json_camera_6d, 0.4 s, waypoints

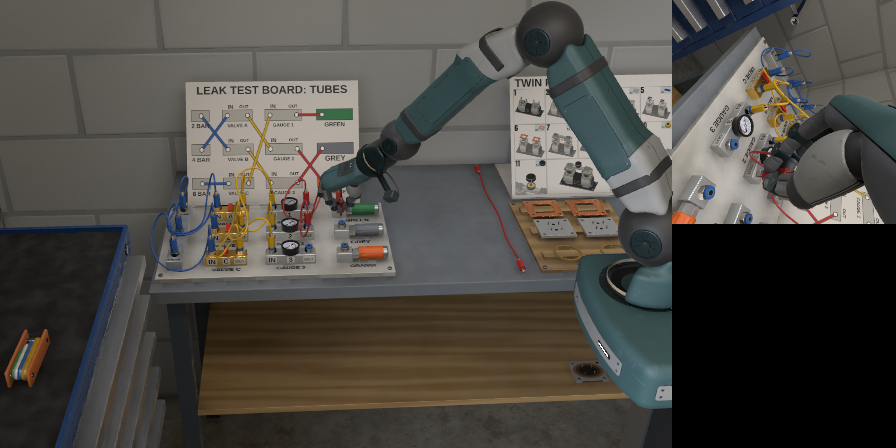R 12 -39 1668, 4 54 84, -99 -8 10, 2, tips 15 39 124, 23 52 124, 6 60 125. Base. Camera 1797, 0 -86 -52
{"arm": {"position": [0.012, -0.039, 1.668], "rotation": [-0.123, 0.837, -0.533, -0.992, -0.083, 0.099], "gripper": 0.002, "thumb": [0.015, 0.039, 0.124], "index": [0.023, 0.052, 0.124], "middle": [0.006, 0.060, 0.125]}, "base": [0.000, 0.000, 0.000]}

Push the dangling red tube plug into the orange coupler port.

{"arm": {"position": [0.021, -0.012, 1.715], "rotation": [-0.172, 0.829, -0.532, -0.984, -0.116, 0.137], "gripper": 0.000, "thumb": [0.014, 0.048, 0.120], "index": [0.023, 0.051, 0.124], "middle": [0.006, 0.052, 0.122]}, "base": [0.000, 0.000, 0.000]}
